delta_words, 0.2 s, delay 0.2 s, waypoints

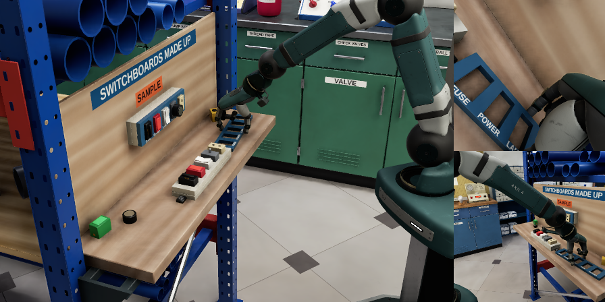R 12 675 1427, 5 98 17, -96 0 27, 36, tips 15 11 124, 15 82 126, 7 43 72. Base. Camera 1551, 0 47 89, 100 1 0

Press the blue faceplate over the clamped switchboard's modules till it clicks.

R right 1 away 4 tipnear 6 cw 10 tipleft 3 close 15t500506500i500496500m500500497 B500500500
